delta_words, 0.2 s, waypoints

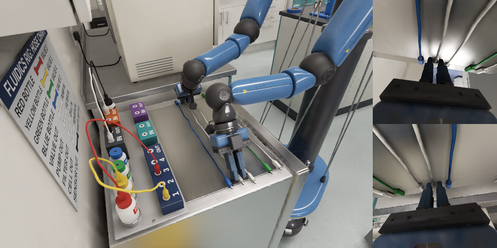R -41 499 808, -20 82 54, -94 0 -35, 13. L 112 499 399, 20 82 -54, 94 0 35, 14. Base. Camera 517, -4 62 79, 100 7 0

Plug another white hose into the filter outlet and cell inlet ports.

R left 1 up 7 tipnear 2 cw 1 close 13 L left 1 up 7 tipaway 1 ccw 1 tipleft 2 close 14 B500500500
